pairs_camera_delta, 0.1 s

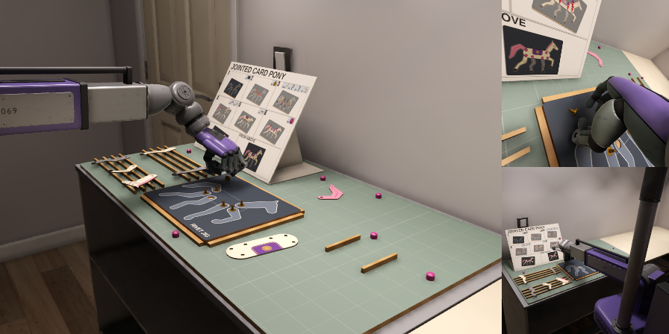R -64 26 1197, 2 93 36, 96 9 -28, 7, tips 17 29 104, 18 67 105, 6 35 85, -9 30 75, -17 31 66. Base. Camera 452, 0 -94 -33

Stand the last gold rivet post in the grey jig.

position x=+1 y=-2 z=+5 rotation rx=-14.5 ry=-1.3 rz=+4.4 grip=+1 thumb thumb_x=+0 thumb_y=+0 thumb_z=+0 index index_x=+0 index_y=+0 index_z=+0 middle middle_x=+0 middle_y=+1 middle_z=+1 ring ring_x=+0 ring_y=+1 ring_z=+2 little little_x=+0 little_y=+1 little_z=+2 | base forward=+0 left=+0 turn_left=+0.0
